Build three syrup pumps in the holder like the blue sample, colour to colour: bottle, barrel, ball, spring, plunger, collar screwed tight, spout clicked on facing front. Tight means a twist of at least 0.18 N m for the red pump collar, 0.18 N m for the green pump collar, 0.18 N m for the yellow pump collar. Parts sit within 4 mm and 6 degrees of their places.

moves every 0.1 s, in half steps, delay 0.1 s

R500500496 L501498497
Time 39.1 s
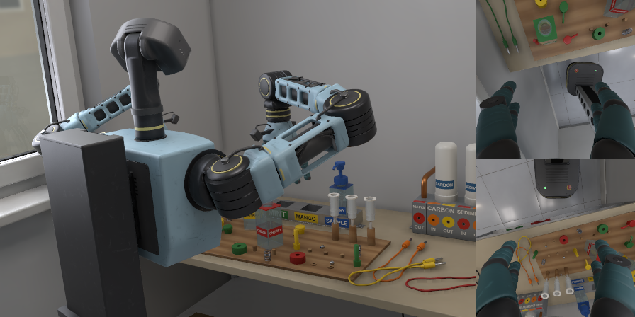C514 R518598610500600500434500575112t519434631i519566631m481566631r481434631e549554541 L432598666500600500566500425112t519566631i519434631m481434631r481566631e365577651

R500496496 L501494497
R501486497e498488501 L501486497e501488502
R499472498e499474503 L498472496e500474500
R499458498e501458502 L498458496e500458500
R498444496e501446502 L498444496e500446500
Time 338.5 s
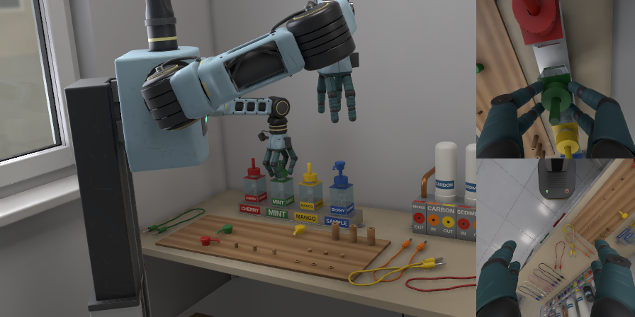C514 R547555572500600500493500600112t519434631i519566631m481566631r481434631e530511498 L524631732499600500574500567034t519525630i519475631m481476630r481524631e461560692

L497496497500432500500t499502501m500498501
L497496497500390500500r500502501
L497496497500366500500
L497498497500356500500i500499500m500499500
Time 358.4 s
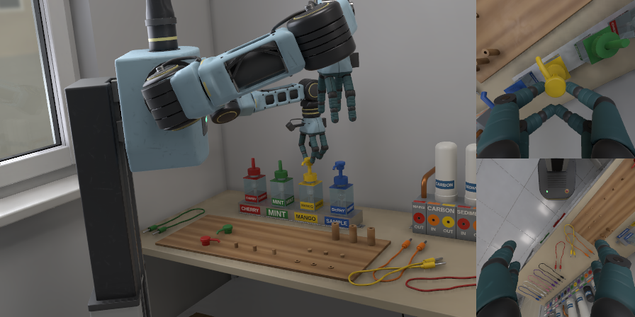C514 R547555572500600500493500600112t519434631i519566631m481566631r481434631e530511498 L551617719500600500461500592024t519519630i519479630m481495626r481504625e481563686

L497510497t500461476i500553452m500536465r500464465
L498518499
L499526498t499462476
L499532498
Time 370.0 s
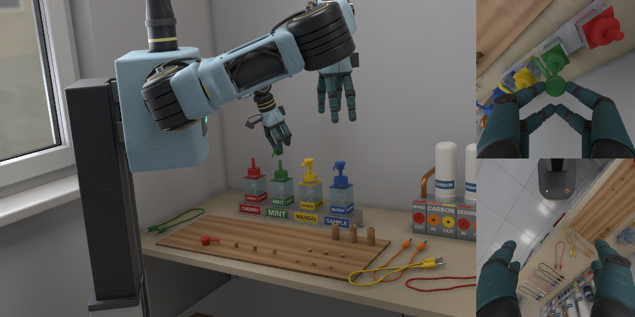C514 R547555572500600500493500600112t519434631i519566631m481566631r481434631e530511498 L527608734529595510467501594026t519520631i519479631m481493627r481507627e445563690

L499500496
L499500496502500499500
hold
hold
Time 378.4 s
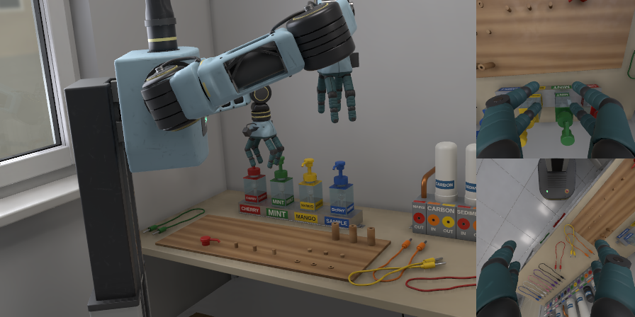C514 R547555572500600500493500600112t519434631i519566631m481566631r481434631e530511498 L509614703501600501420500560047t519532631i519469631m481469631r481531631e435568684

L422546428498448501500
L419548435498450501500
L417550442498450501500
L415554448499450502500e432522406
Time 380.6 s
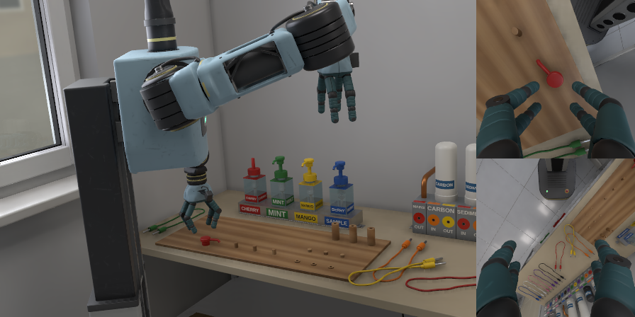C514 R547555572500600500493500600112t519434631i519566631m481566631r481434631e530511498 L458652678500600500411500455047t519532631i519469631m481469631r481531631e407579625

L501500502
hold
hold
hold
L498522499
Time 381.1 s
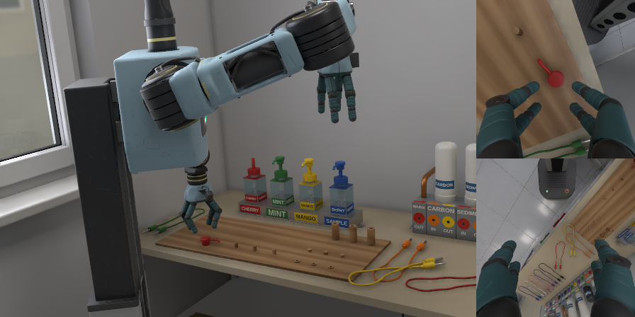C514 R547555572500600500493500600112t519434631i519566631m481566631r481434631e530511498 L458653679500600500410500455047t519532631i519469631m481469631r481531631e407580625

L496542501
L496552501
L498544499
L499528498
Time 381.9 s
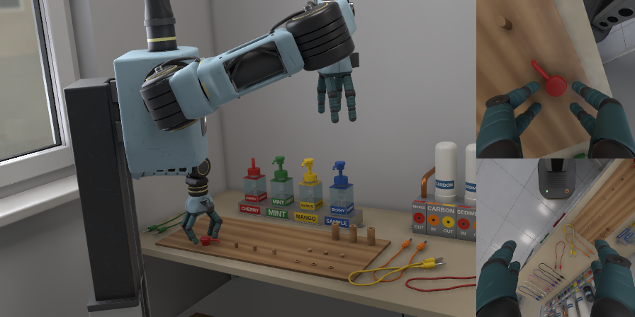C514 R547555572500600500493500600112t519434631i519566631m481566631r481434631e530511498 L458661679500600500410500455047t519531631i519469631m481469631r481531631e409582626

Lt500487500m500512500r500488500
Lt500498500i500505500m500504500r500496500
Lt500496498i500506498m500506498r500493498
Lt500492497i500513496m500510496r500489496
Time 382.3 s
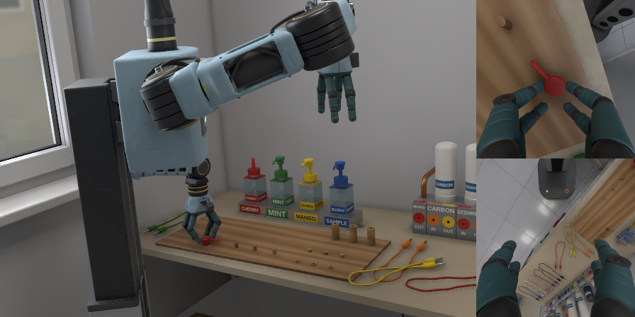C514 R547555572500600500493500600112t519434631i519566631m481566631r481434631e530511498 L458661679500600500410500455029t519522632i519477631m481479631r481521631e409582626

Lt500488495i500516494m500515494r500485494
Lt500489497m500512496
Lt500489496i500517494m500508497r500492497
Lt500489497m500504499
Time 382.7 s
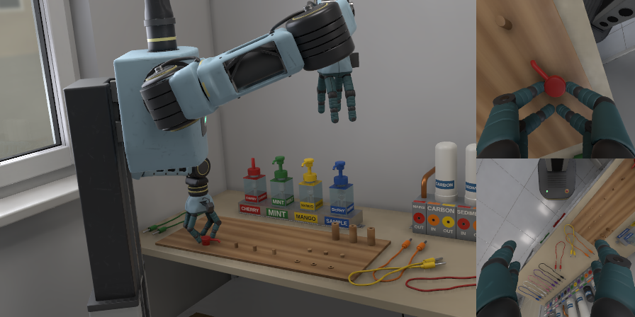C514 R547555572500600500493500600112t519434631i519566631m481566631r481434631e530511498 L458661679500600500410500455025t519520630i519478631m481492626r481507626e409582626

Lm500502500r500498500
hold
hold
L500470500500504500500
L504440505502512501500
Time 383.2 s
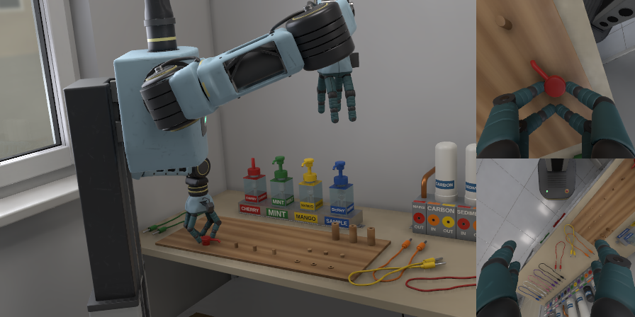C514 R547555572500600500493500600112t519434631i519566631m481566631r481434631e530511498 L458661679500600500410500455025t519520630i519478631m481493627r481507627e409582626

L512422519504524501500
L523422535507536502500
L532426549507546502500
L538432557507550502500e499494573
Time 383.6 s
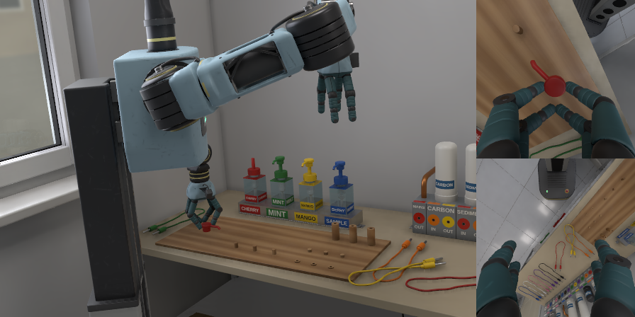C514 R547555572500600500493500600112t519434631i519566631m481566631r481434631e530511498 L461650683499600503405500468025t519520631i519478631m481493627r481507627e406579629

L540436561509552501500e515506562
L542440562508550500500e522512558
L543442564508550500500e521504563
L543444564508550500500e517494570
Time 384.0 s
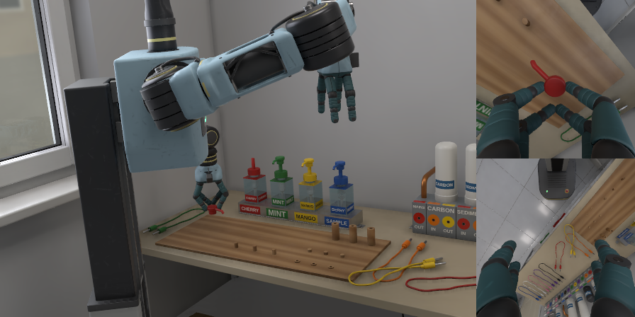C514 R547555572500600500493500600112t519434631i519566631m481566631r481434631e530511498 L467640693500600507400500496025t519520631i519478631m481493627r481507627e407579640

L543444564510552499500
L541444567510552499500
L543446566510550497500
L544446568509550495500
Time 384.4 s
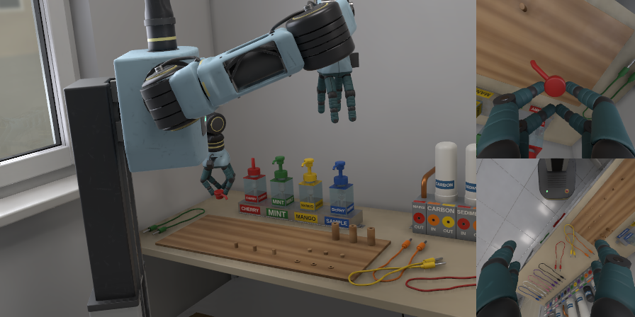C514 R547555572500600500493500600112t519434631i519566631m481566631r481434631e530511498 L474631704502599511403500524025t519520631i519478631m481493627r481507627e410578651

L543448566509550495500
L544448568509550495500
L544450568509550495500
L544452570508550493500
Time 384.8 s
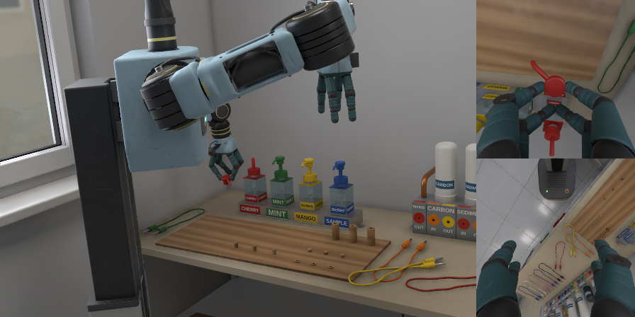C514 R547555572500600500493500600112t519434631i519566631m481566631r481434631e530511498 L482623715508599514414500550025t519520631i519478631m481493627r481507627e414574662

L544452570508552493500
L546452570508552493500
L546452570508550493500
L547454571506550492500
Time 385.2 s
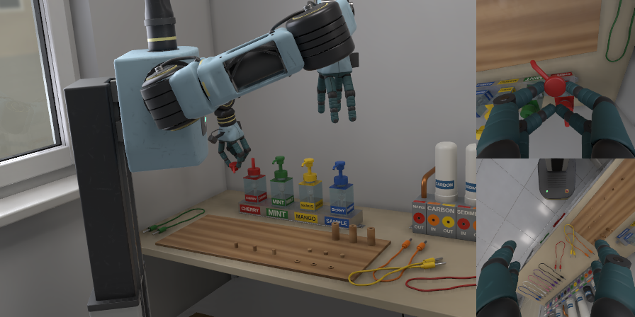C514 R547555572500600500493500600112t519434631i519566631m481566631r481434631e530511498 L490616727516598515431500573025t519520631i519478631m481493627r481507627e419570672

L545456572506550492500
L546458574506550492500
L546464574506550492500
L547470573505550490500
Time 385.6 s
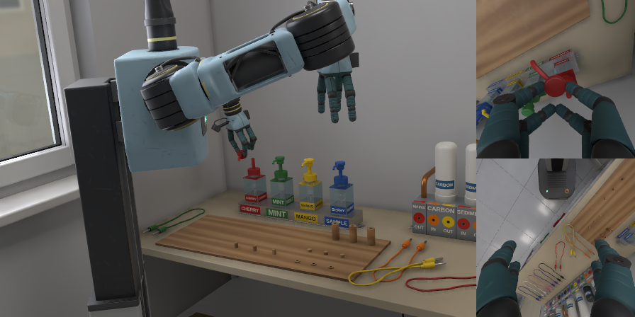C514 R547555572500600500493500600112t519434631i519566631m481566631r481434631e530511498 L498609739523597511454501589025t519520631i519478631m481493627r481507627e426565681

L540490563503544491500
L532506549504536493500
L518512530
hold
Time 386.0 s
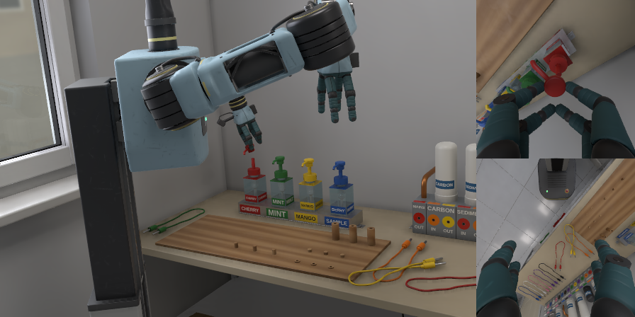C514 R547555572500600500493500600112t519434631i519566631m481566631r481434631e530511498 L505608749530595506477501597025t519520631i519478631m481493627r481507627e435560688

L499504502502504499500
L498500499
hold
hold
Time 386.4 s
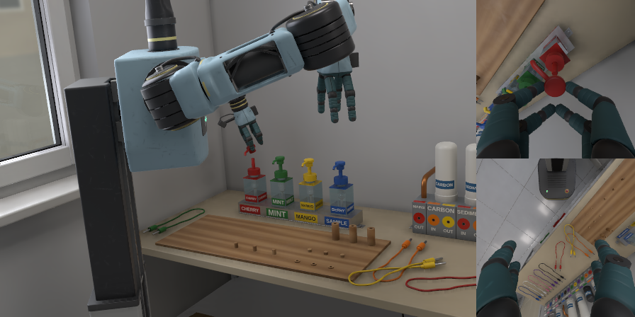C514 R547555572500600500493500600112t519434631i519566631m481566631r481434631e530511498 L505609750530595506480500598025t519520631i519478631m481493627r481507627e437560689

hold
hold
hold
L496496495
hold
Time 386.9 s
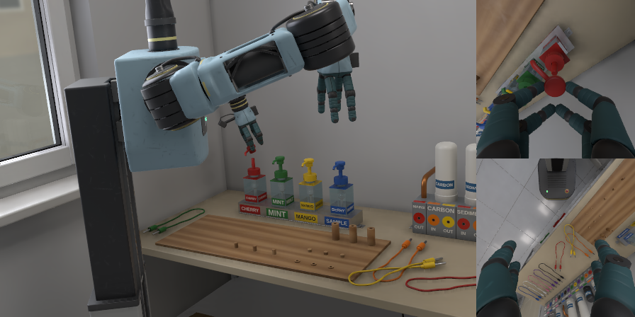C514 R547555572500600500493500600112t519434631i519566631m481566631r481434631e530511498 L505609750530595506480500598025t519520631i519478631m481493627r481507627e437560689

hold
hold
hold
L493512496
L488526493501500498500
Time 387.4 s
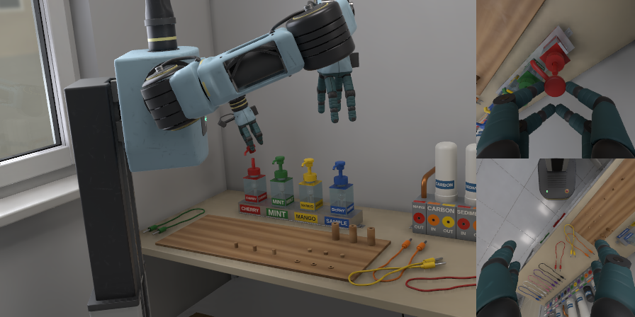C514 R547555572500600500493500600112t519434631i519566631m481566631r481434631e530511498 L505609750530595506480500598025t519520631i519478631m481493627r481507627e437560689

L488530493t500490497i500518494
L490524495
L495514497
L498508499
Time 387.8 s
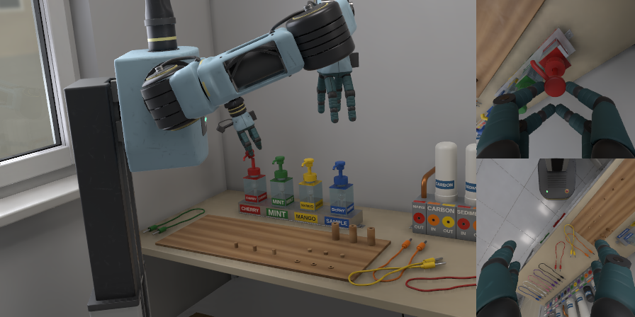C514 R547555572500600500493500600112t519434631i519566631m481566631r481434631e530511498 L504613749531595506480500598025t519520631i519478631m481493627r481507627e436562688

L502504499
L506500498501500502500
L510502499498500513500
L512504498496500526500
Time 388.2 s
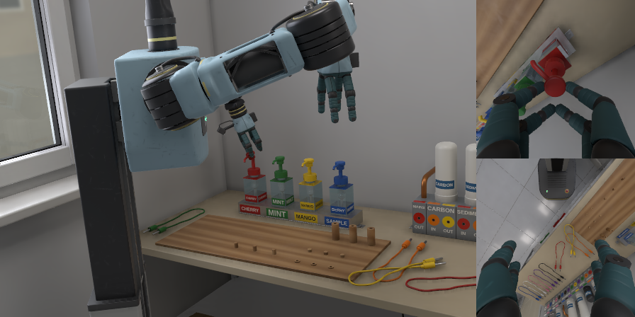C514 R547555572500600500493500600112t519434631i519566631m481566631r481434631e530511498 L504614750531595506480500598025t519520631i519478631m481493627r481507627e436562688

L512506498492500536500
L512506498491500540500
L510506499492500536500
L502502501495500531500e562442525
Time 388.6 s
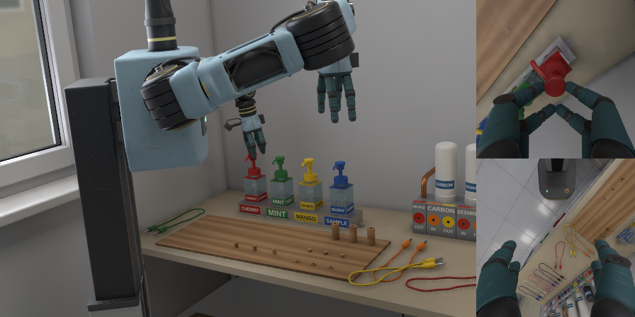C514 R547555572500600500493500600112t519434631i519566631m481566631r481434631e530511498 L507616749512599502480500598025t519520631i519478631m481493627r481507627e445555693

L497498503498498520500
hold
hold
hold
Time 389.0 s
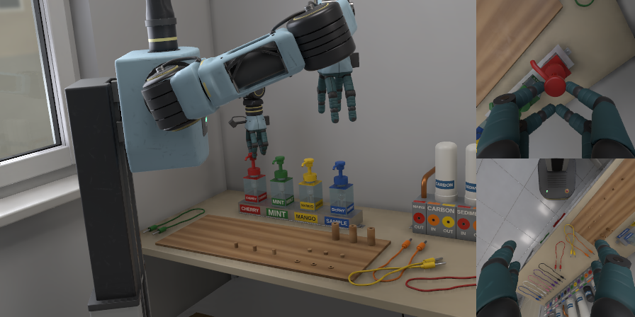C514 R547555572500600500493500600112t519434631i519566631m481566631r481434631e530511498 L507617750501600500480500598025t519520631i519478631m481493627r481507627e452548696

hold
hold
L499502496t500483494i500529488m500512494r500488494
L499506496500502500500t499473487i500542475m500525483r500475483
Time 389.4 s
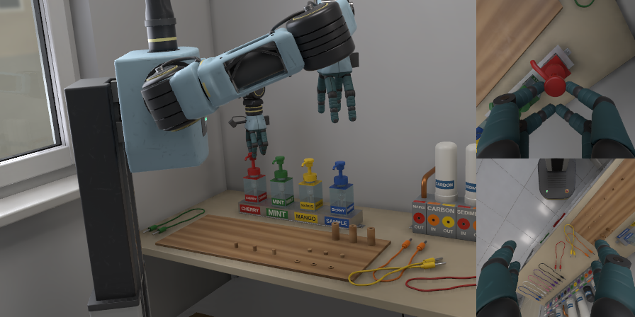C514 R547555572500600500493500600112t519434631i519566631m481566631r481434631e530511498 L507617750501600500479500598025t519520631i519478631m481493627r481507627e453548696

Lt499462476i500552455m500536466r500464466
L498504494t500461474i500552453m500536464r500464464
L498508494t500460474i500553452m500537464r500463464
L498516494i500553451
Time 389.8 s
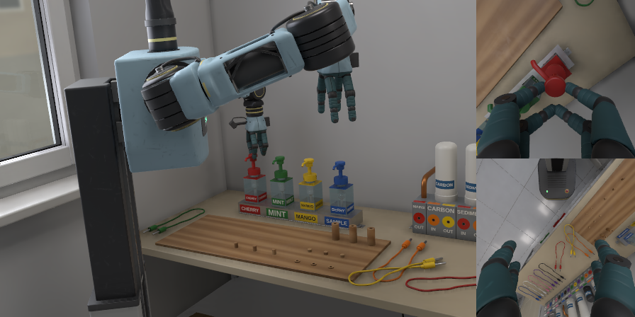C514 R547555572500600500493500600112t519434631i519566631m481566631r481434631e530511498 L507618750501600500480500598023t518519630i519479630m481495626r481504625e453548696

L497524497t500461475
L497532497
L498532499
Lt500461474i500553453
